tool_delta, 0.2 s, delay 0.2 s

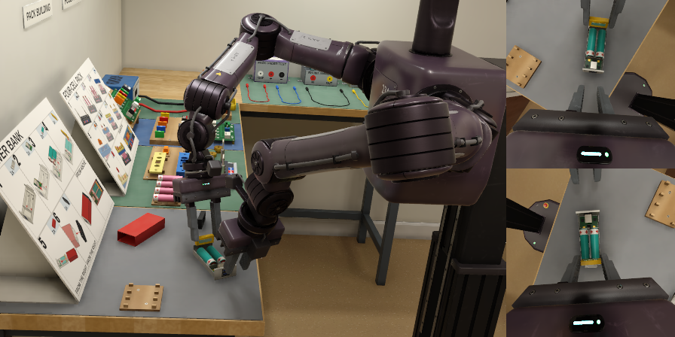R -58 586 1114, 15 95 -26, -87 0 -50, 39. L 11 581 986, -21 90 37, 86 -1 51, 24. Base. Camera 639, 3 36 93, 100 -7 0

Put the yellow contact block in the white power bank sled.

R495499508499501503490 L500500500 B500500500
